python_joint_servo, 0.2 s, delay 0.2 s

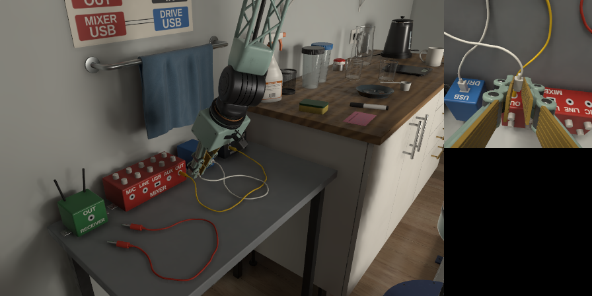R joints 50 50 114 69 -24 -30, 461 -720 92, -4 -54 -84, 100 -5 -2, 15. Torso joints 154. Camera 1062 -55 584, -66 -62 -43, -67 74 -3
arm.servo_j([0.879, 0.870, 1.994, 1.207, -0.416, -0.524])
arm.gripper.move(0.015)
torso.move(0.154)

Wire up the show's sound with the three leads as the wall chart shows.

arm.servo_j([0.831, 0.937, 1.856, 1.319, -0.401, -0.643])
arm.gripper.move(0.000)
